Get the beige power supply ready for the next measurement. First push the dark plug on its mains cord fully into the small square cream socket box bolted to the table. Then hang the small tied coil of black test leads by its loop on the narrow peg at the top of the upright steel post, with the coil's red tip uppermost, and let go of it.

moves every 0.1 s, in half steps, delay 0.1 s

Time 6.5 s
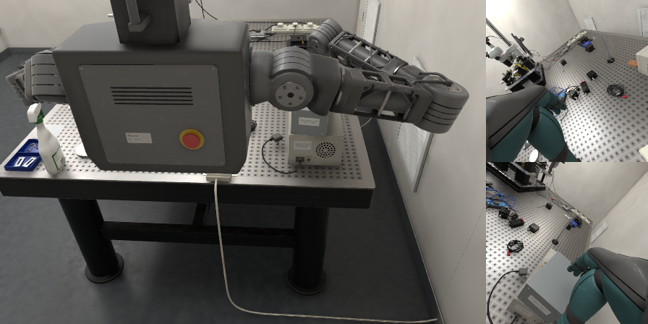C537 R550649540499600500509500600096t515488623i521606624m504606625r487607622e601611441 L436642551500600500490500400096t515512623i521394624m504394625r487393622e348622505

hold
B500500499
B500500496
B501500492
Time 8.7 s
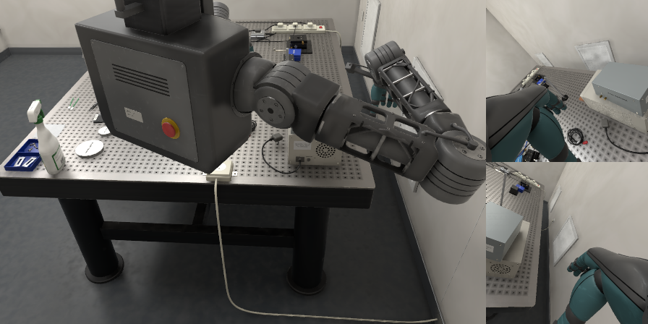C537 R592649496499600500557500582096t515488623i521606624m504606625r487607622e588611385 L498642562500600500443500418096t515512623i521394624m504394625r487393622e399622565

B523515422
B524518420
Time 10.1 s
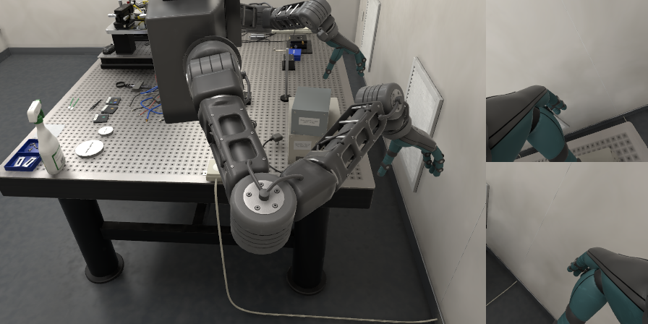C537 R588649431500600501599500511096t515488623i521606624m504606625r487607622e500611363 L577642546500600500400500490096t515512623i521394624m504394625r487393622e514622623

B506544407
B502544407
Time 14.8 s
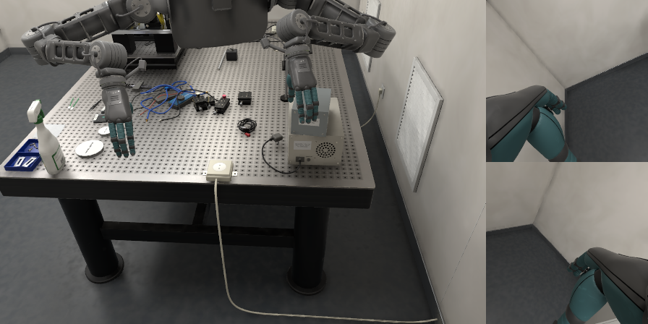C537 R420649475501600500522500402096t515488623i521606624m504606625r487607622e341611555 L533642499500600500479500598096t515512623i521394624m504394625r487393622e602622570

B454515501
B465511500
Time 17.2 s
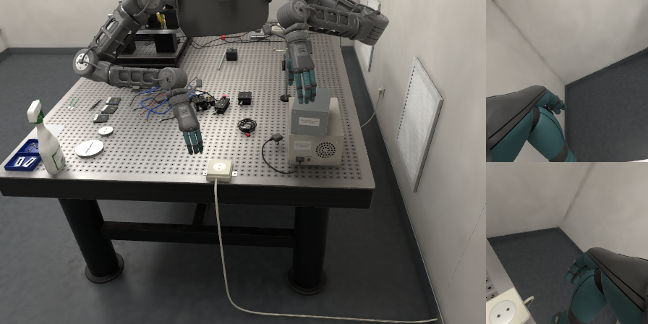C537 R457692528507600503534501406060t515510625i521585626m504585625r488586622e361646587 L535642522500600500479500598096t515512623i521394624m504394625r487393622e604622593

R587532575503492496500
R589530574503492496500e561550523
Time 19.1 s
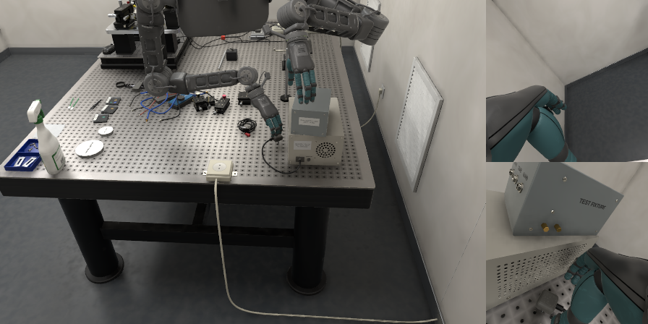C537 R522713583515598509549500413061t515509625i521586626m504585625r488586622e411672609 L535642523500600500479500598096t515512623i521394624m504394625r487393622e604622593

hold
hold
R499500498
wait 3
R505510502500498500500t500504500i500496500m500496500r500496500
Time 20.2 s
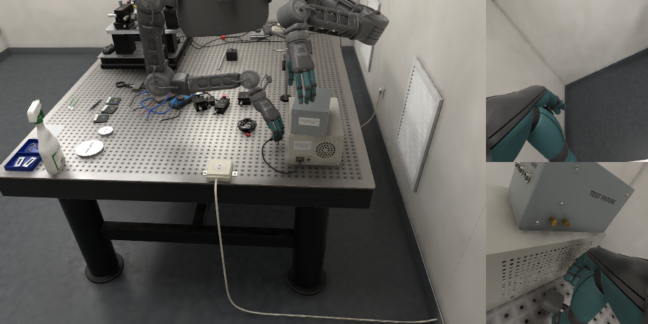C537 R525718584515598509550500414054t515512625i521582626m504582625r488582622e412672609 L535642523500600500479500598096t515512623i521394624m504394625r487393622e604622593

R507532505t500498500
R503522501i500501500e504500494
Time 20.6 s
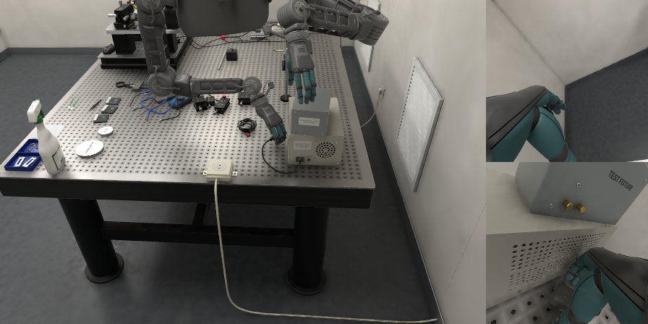C537 R527724586515598509551500414053t515512625i521581625m504581625r488582622e414673610 L535642523500600500479500598096t515512623i521394624m504394625r487393622e604621593

hold
hold
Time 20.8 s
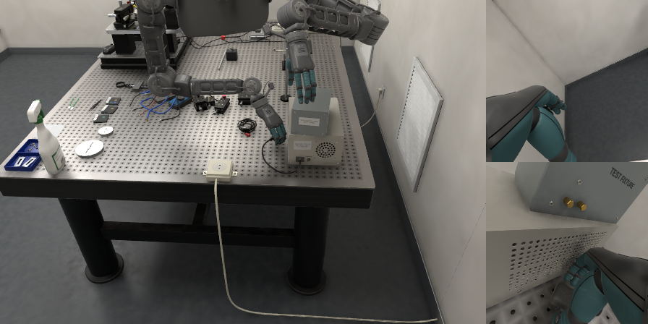C537 R527724585515598509551500414054t515512625i521581625m504581625r488582622e414673609 L535642522500600500479500598096t515512623i521394624m504394625r487393622e604621593

Rt500512500i500488501m500488500r500488500
hold
Rt500512500i500488500m500488500r500488500
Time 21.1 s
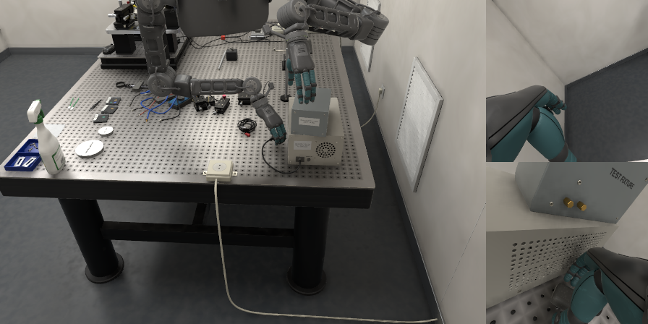C537 R527724585515598509551500414050t515514625i521579625m504579626r488580622e414673609 L535642523500600500479500598096t515512623i521394624m504394625r487393622e604621593

Rt500511500i500487500m500488500r500487500
Rt500499500i500498500m500499500r500492500
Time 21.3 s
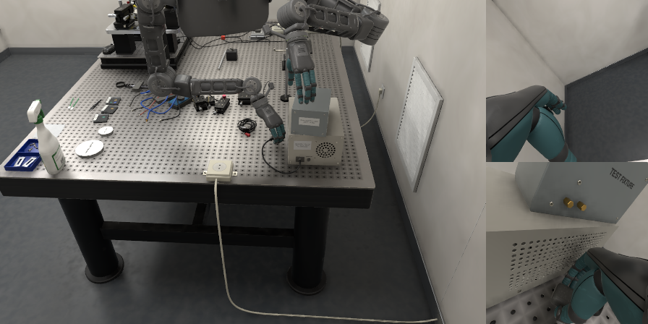C537 R527724585515598509551500414032t515522625i521570626m504570626r488571622e414673609 L535642523500600500479500598096t515512623i521394624m504394625r487393622e604621593

Rt502523493i500487496m500495497
Rt505545479i499476490m501489494
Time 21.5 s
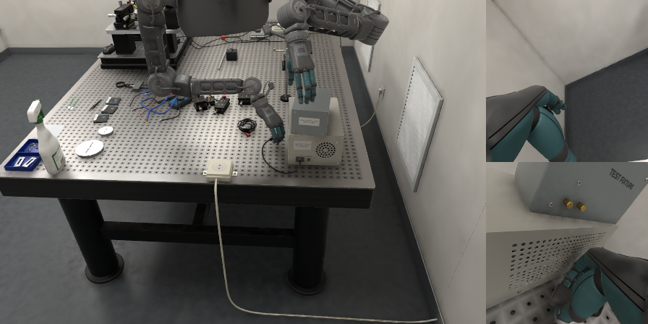C537 R527724585515598509551500414030t515522626i521567627m504567627r488563622e414673609 L535642522500600500479500598096t515512623i521394624m504394625r487393622e604621593

Rt509557464i499466483m501483492
Rt508554467i499465483m501481492
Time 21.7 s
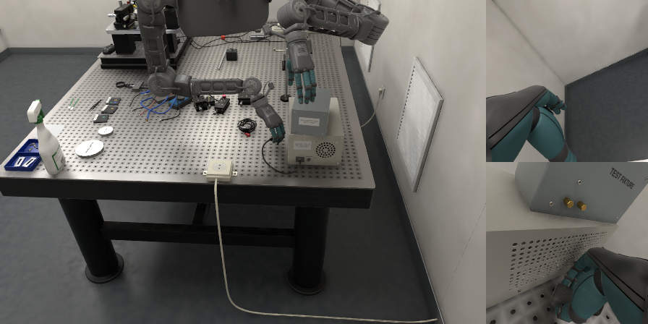C537 R527724586515598509551500414028t515525624i521568626m504569625r488563622e414673609 L535642523500600500479500598096t515512623i521394624m504394625r487393622e604621593

R500498500t508553466i499461481m500478491r500498500
R500494500t508552467
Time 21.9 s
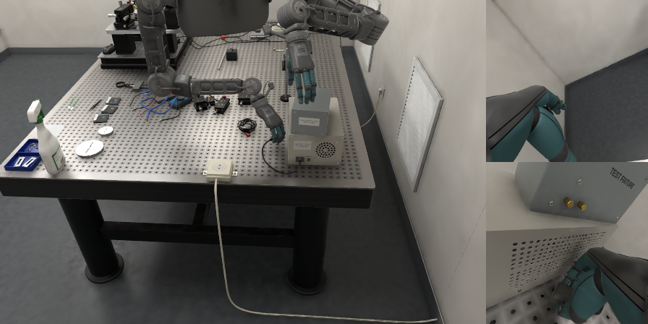C537 R527724585515598509551500414026t515528624i521569626m505570625r488563622e414673609 L535642523500600500479500598096t515512623i521394624m504394625r487393622e604621593

R500490500r500498500
R500478500
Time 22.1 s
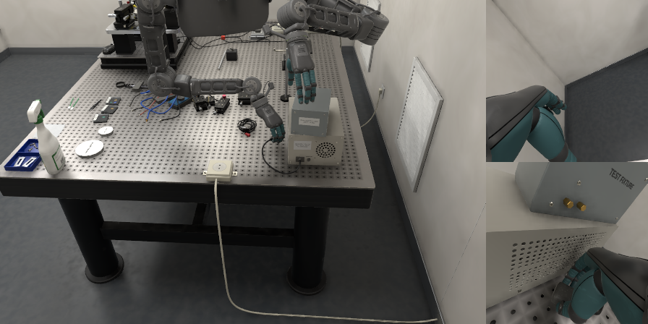C537 R526724586515598509551500414026t515528624i521569626m503569626r488561622e414673609 L535642523500600500479500598096t515512623i521394624m504394625r487393622e604621593

R500460500
R493444495500490500500
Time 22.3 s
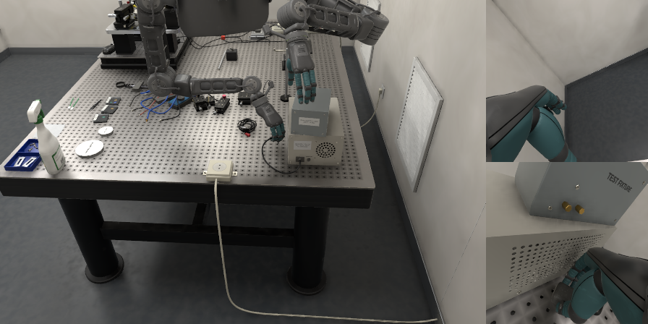C537 R526722585515598509551500414026t515527624i521569626m503569626r488561622e414673609 L535642523500600500479500598096t515512623i521394624m504394625r487393622e604621593

R479440481500474500500
R464454464500460500500
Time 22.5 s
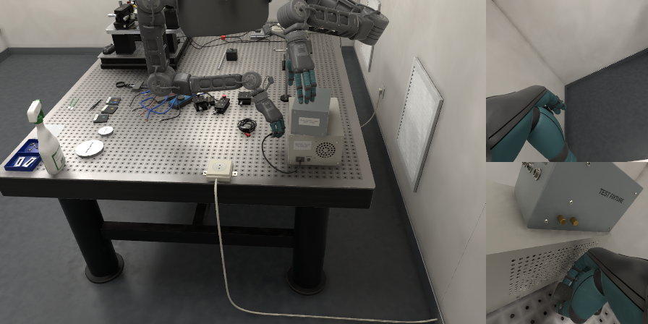C537 R526717585515598509552500415026t515528624i521569626m503569626r488561622e413672609 L535642523500600500479500598096t515512623i521394624m504394625r487393622e604621593

R456476457500448500500e435488407
R455492460500442500500e435478394
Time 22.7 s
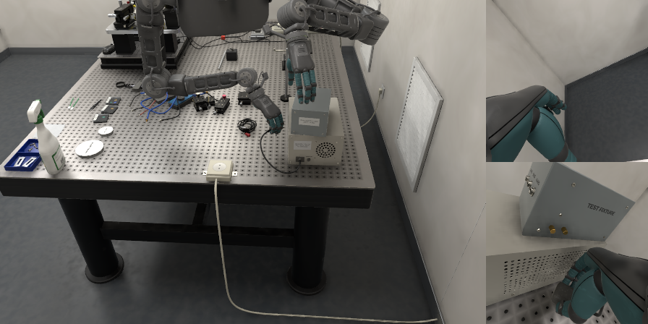C537 R523712582514598511563500423026t515527624i521569626m503569626r488561622e408672603 L535642523500600500479500598096t515512623i521394624m504394625r487393622e604621594

R458496461500440500500
R461498464502440499500
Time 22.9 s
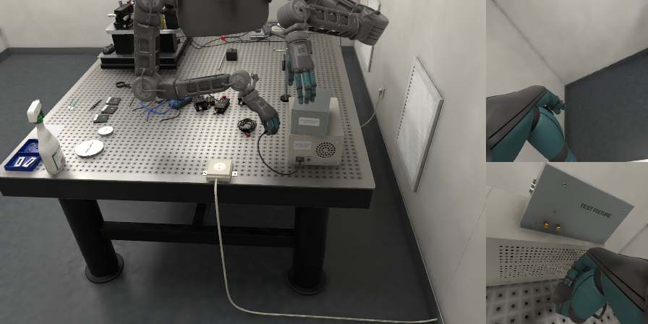C537 R518711578511599513578500437026t516527624i521569626m503569626r488561622e401670592 L535642523500600500479500598096t515512623i521394624m504394625r487393622e604622593

R464498464502440499500
R465500466502440499500
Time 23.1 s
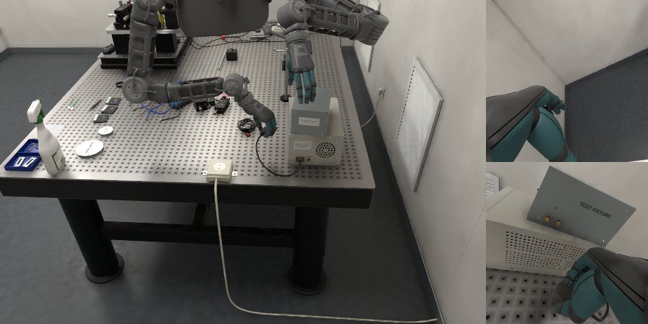C537 R514711575508599515589500455026t517527624i520569626m503569626r488561622e396666582 L535642523500600500479500598096t515512623i521394624m504394625r487393622e604622593

R465500466502440499500t505552468
R466500468502440499500
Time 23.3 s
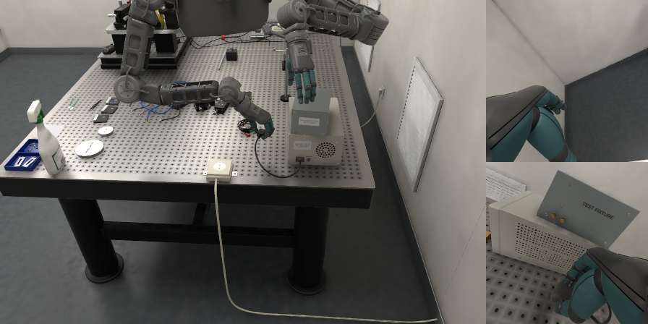C537 R510711572505599517597500475026t518527624i520569626m503568625r488561622e393662573 L535642523500600500479500598096t515512623i521394624m504394625r487393622e604622593

R469498469502440499500
R469498471502440499500t503551469i499461482
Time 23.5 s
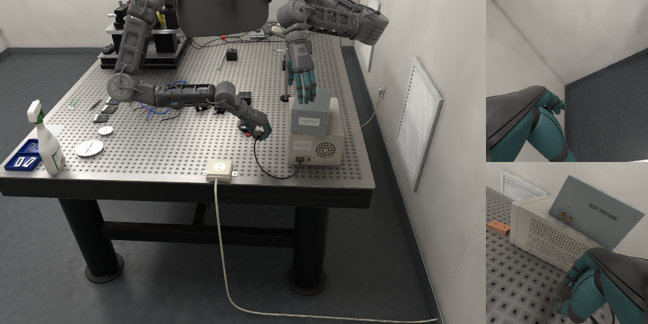C537 R506711569501598517600500496026t518527624i520569626m503568625r488561622e391656564 L535642523500600500479500598096t515512623i521394624m504394625r487393622e604622593

R469500469502440499500
R469502469502440499500
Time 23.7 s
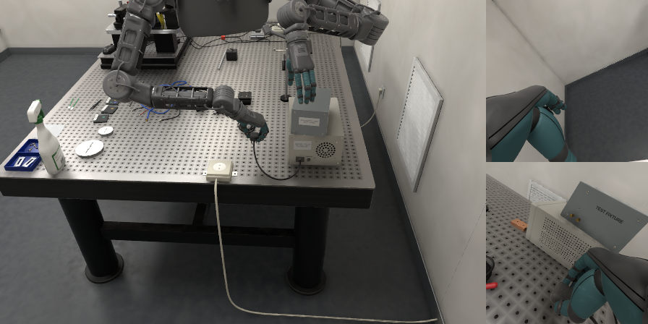C537 R502710566498598517599499517026t518527624i520569626m503568625r488561622e391652558 L535642523500600500479500598096t515512623i521394624m504394625r487393622e604622593

R469500471502440499500
R469500473503438501500
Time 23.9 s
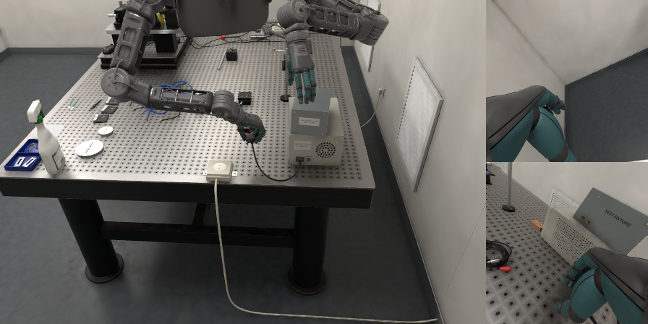C537 R499711562494598517593499537026t518527624i521569626m503568625r488561622e392648553 L534642523500600500479500598096t515512623i521394624m504394625r487393622e604622593

R468500472501438502500t502551470i499462482m502480491
R467502470500438500500
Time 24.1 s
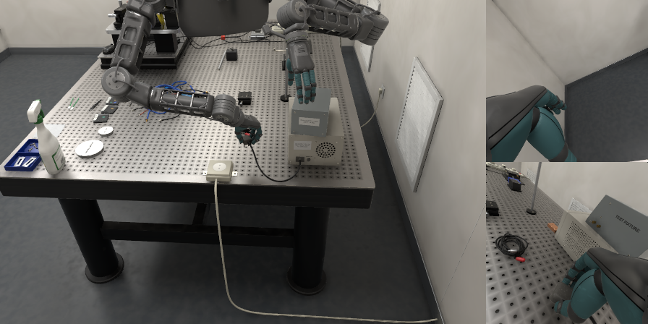C537 R495710560491598516583499556026t518527624i521569626m503568625r488561622e394646550 L534642523500600500479500598096t515512623i521394624m504394625r487393622e604622593

R464502469500438500500
R461502468500440500500
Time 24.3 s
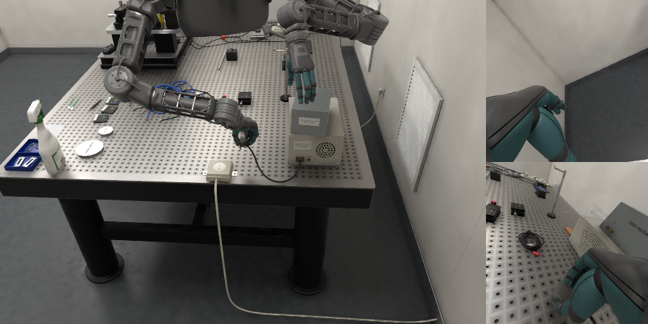C537 R491710556488598513569499572026t517527624i520569626m504568625r488561622e397645547 L535642522500600500479500598096t515512623i521394624m504394625r487393622e604622593

R460500466500440500500
R456500462501438502500
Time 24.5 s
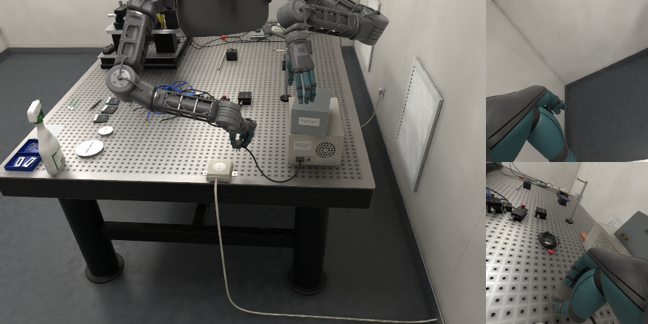C537 R487710553486598510552499585026t517527624i520569626m504568625r488561622e400643545 L535642523500600500479500598096t515512623i521394624m504394625r487393622e604622593

R452500459501438502500
R449504456501450502500
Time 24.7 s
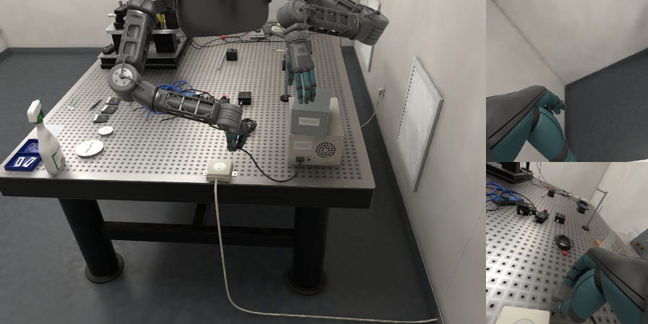C537 R483710549484598507533498594026t516527624i520569626m504568626r488561622e402641543 L534642523500600500479500598096t515512623i521394624m504394625r487393622e604622593

R444510456501470502500
R454514463
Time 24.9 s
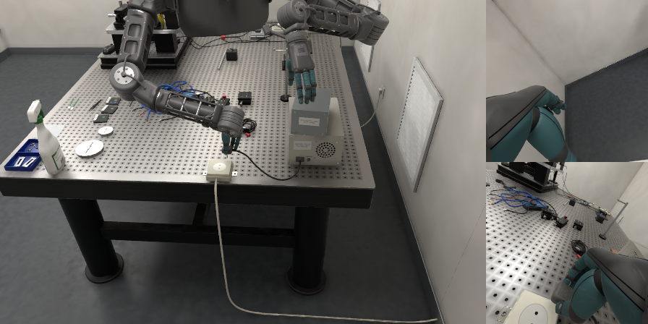C537 R478710545483598504515498599026t516527624i520569626m504569626r488561622e404640541 L535642522500600500479500598096t515512623i521394624m504394625r487393622e604622593

R474516480
R492514493m501477490
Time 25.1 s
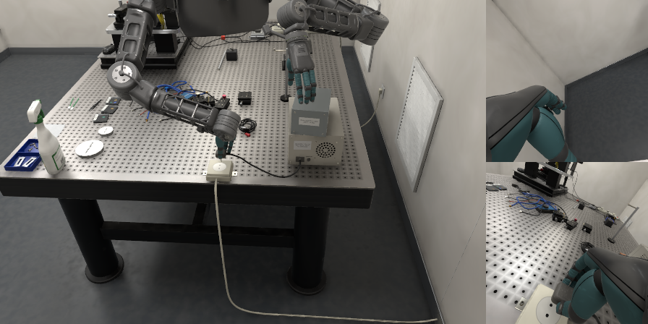C537 R472712540483598504510498600026t514527624i520569626m504569626r488561622e402639541 L534642522500600500479500598096t515512623i521394624m504394625r487393622e604622593

R500510500
R500506500
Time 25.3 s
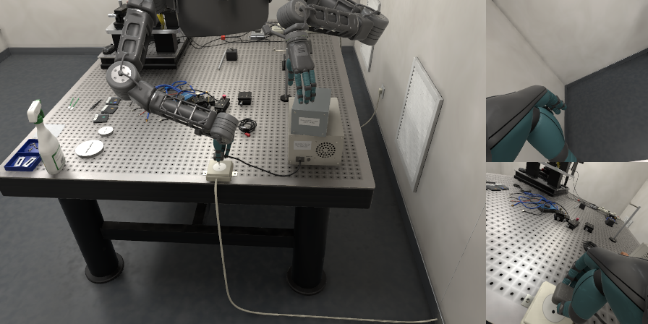C537 R471713539482598504510498599026t513527624i520569626m505570626r488561622e402639541 L535642523500600500479500598096t515512623i521394624m504394625r487393622e604622593

hold
Rt507551470i499462482r501492497
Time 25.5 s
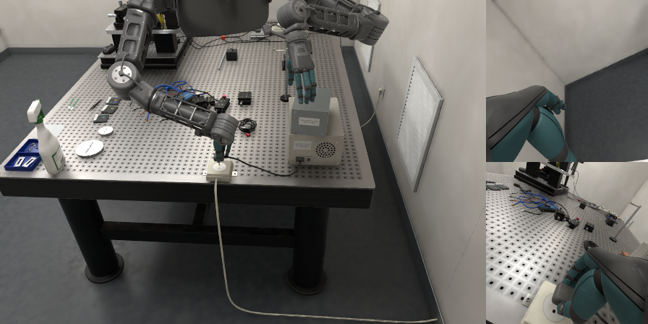C537 R471714540482598504510498600026t513527624i521569626m506570626r488561622e402639541 L535642523500600500479500598096t515512623i521394624m504394625r487393622e604622593

hold
hold
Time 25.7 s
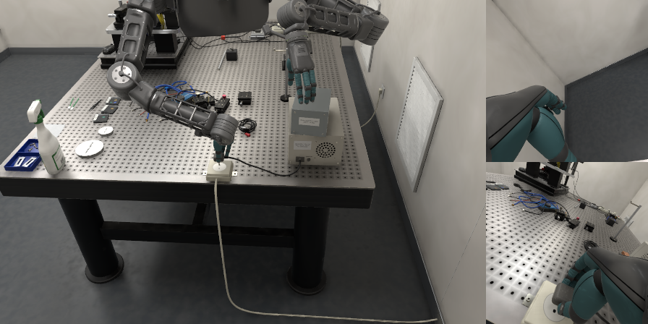C537 R471714540482598504510498600026t512527624i521568626m506570626r488560622e402639541 L535642523500600500479500598096t515512623i521394624m504394625r487393622e604622593

R500510500499506498500t508551469r500496498e497498499
R499518498499512498500
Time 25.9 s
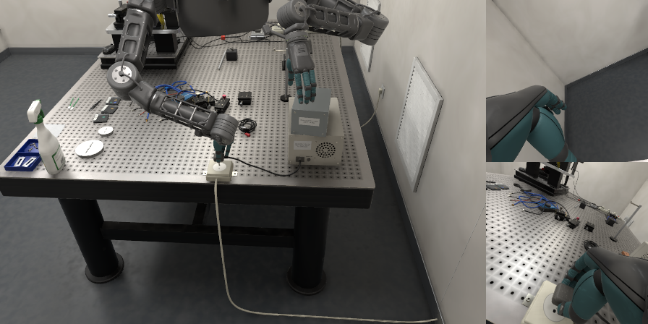C537 R471714540482598504510498600026t512527624i521568626m506569626r488559621e402639541 L535642523500600500479500598096t515512623i521394624m504394625r487393622e604622593

R497520499500510500500
R500514500t509552469r501494498
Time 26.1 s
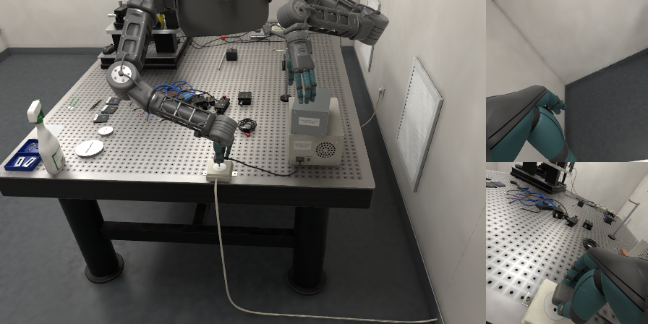C537 R471716539483598504514499599026t512527624i521568626m506569626r488559621e401639541 L535642522500600500479500598096t515512623i521394624m504394625r487393622e604621593

R503512501
R502510499
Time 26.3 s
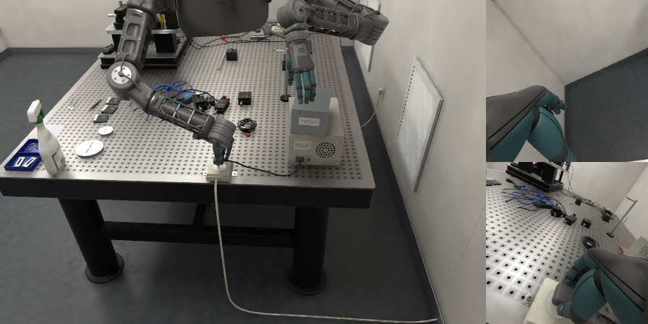C537 R471718539483598505516498599026t512526624i521568626m506569626r488559621e401640542 L534642523500600500479500598096t515512623i521394624m504394625r487393622e604622593

R502508499
Rt509552469i498464482r500496498
